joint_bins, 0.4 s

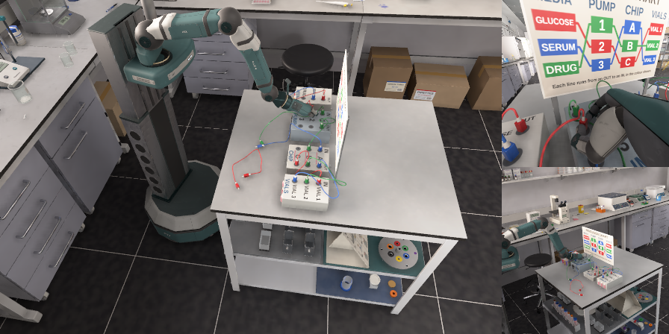R joints -15 72 89 -40 54, 709 210 78, 37 60 -71, 90 -43 10, 2, tips 22 34 106, 19 56 108, 6 45 62. Torso joints 822. Base. Camera 1007 -1030 1173, -30 58 -76, 91 41 -5

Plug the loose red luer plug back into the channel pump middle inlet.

128 125 130 128 128 1 128 128 128 128 128 128 128 128 128 128 128 128 128
